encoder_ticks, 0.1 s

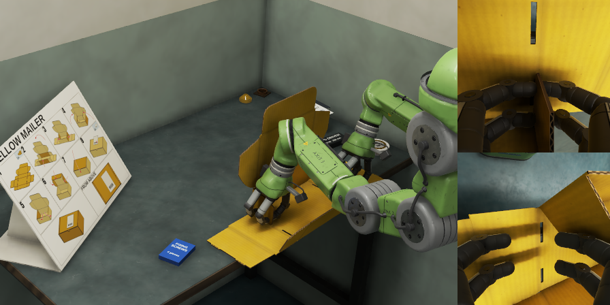R joints 7 -11 70 37 67 -122 -53, 510 -144 825, -1 42 -91, -2 91 42, 46, tips 18 -32 130, 18 30 131, -18 32 131, -18 -31 131. L joints -16 0 54 44 24 -109 -39, 572 102 806, 20 14 -97, -3 99 13, 0, tips 19 11 129, 18 -4 127, -18 -5 123, -18 11 128. Torso joints 693. Base. Camera -433 1244 1876, 61 -61 -50, -70 -72 3
2125,1920,2845,2467,2810,659,1449,46,18,-32,130,18,30,131,-18,32,131,-18,-31,131,1864,2047,2662,2552,2325,809,1609,0,19,11,129,18,-4,127,-18,-5,123,-18,11,128,693,0,0,2048

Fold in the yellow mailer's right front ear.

2134,1991,2803,2431,2799,664,1434,48,18,-32,130,18,32,130,-18,32,130,-18,-32,131,1868,2068,2638,2531,2323,821,1601,0,18,-2,121,18,13,116,-18,11,118,-18,-12,115,692,0,0,2048
